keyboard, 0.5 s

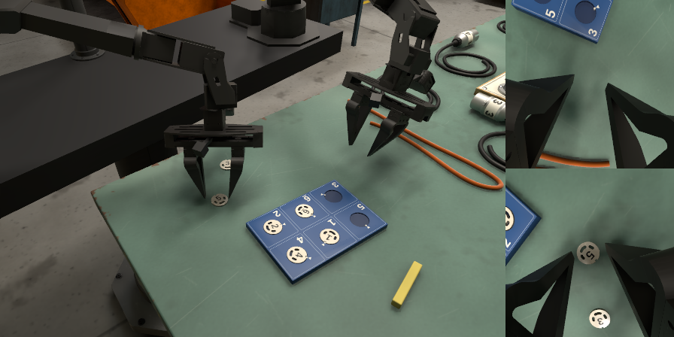R -66 423 433, -1 94 -35, -100 0 2, 38. L 184 391 507, -28 93 -23, -63 0 78, 38. Camera 444, -1 66 75, 100 2 0

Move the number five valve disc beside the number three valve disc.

R> d3 f9 x1
